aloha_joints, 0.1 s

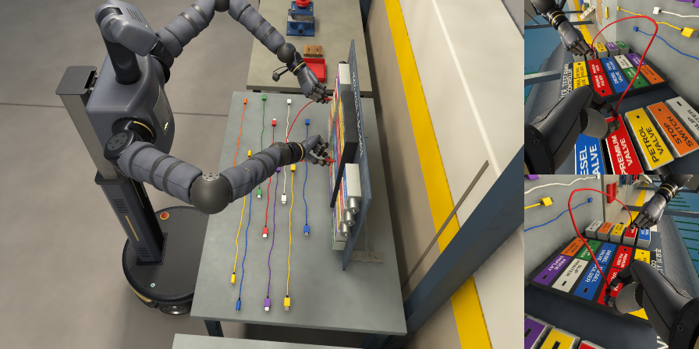R joints 111 40 -126 105 23 -20 20, 653 -113 272, 82 -11 -57, 13 99 0, 2, tips 15 35 124, 16 58 126, 7 45 63, -10 43 56, -22 42 51. L joints 116 45 -138 92 20 10 17, 680 192 271, 82 -5 -57, 6 100 0, 2, tips 15 -35 125, 16 -59 126, 7 -45 63, -10 -43 56, -22 -42 51. Torso joints 737. Base. Camera 435 -960 1260, 0 62 -78, 100 -1 0
[2.029, 0.781, -2.400, 1.604, 0.350, 0.180, 0.296, 0.02, 0.015, -0.035, 0.125, 0.016, -0.059, 0.126, 0.007, -0.045, 0.063, -0.010, -0.043, 0.056, -0.022, -0.042, 0.051, 1.935, 0.700, -2.191, 1.832, 0.396, -0.356, 0.357, 0.02, 0.015, 0.035, 0.124, 0.016, 0.058, 0.126, 0.007, 0.045, 0.063, -0.010, 0.043, 0.056, -0.022, 0.042, 0.051, 0.737, 0.000, 0.000, 0.000]

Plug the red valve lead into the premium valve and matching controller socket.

[2.046, 0.768, -2.424, 1.585, 0.347, 0.228, 0.310, 0.00, 0.016, -0.043, 0.122, 0.017, -0.050, 0.124, 0.007, -0.045, 0.064, -0.010, -0.043, 0.057, -0.021, -0.041, 0.052, 1.958, 0.688, -2.214, 1.816, 0.423, -0.307, 0.342, 0.00, 0.016, 0.042, 0.122, 0.017, 0.051, 0.124, 0.006, 0.045, 0.063, -0.010, 0.043, 0.057, -0.021, 0.042, 0.052, 0.737, 0.000, 0.000, 0.000]
